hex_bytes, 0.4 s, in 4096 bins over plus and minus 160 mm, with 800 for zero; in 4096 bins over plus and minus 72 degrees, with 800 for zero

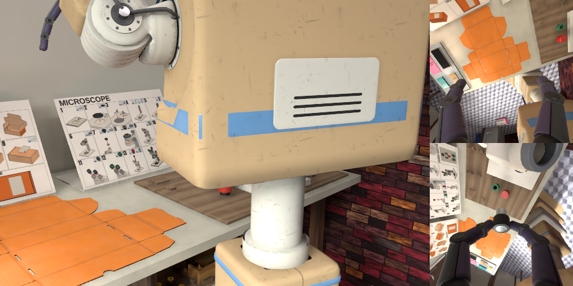R 86 125 1136, -29 96 6, 81 28 -51, 25, tips 0 -21 146, 0 21 146. L -290 14 934, 0 100 0, 91 0 42, 126, tips 0 75 146, 0 -74 147. Base. Camera 452, 0 24 97, 100 -1 0

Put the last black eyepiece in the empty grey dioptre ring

A3CA034B77C67B151BEA28008008008008008007FD80A7FE800800800000800800800800800800800800800
